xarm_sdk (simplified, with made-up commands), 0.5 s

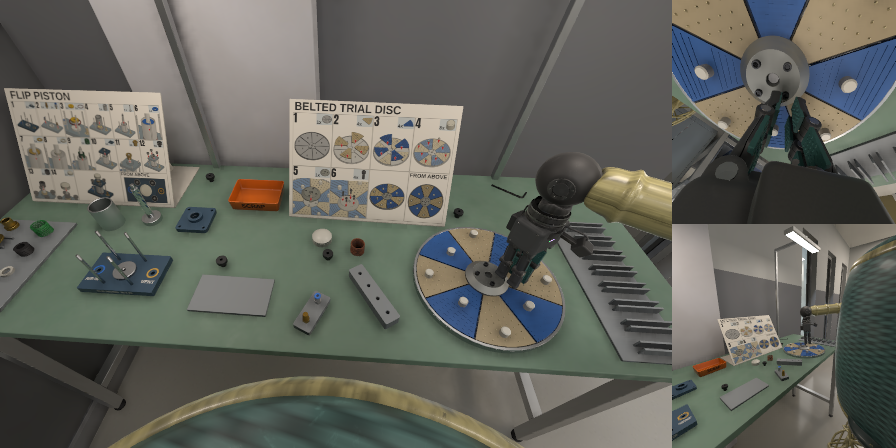R 590 -230 63, -10 -3 -99, 70 -71 -5, 17. Base. Head 17 47. Camera 127 22 607, 66 20 -73, 29 -96 0
arm.set_servo_cartesian([590.4, -230.4, 63.1, -176.9, 5.3, 44.8])
arm.set_gripper_position(126)
base.move(0.0, 0.0, 0.0)
head.move(16.7, 46.7)

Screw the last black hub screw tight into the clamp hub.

arm.set_servo_cartesian([589.5, -230.4, 54.1, -176.1, 6.0, 54.8])
head.move(16.6, 46.7)
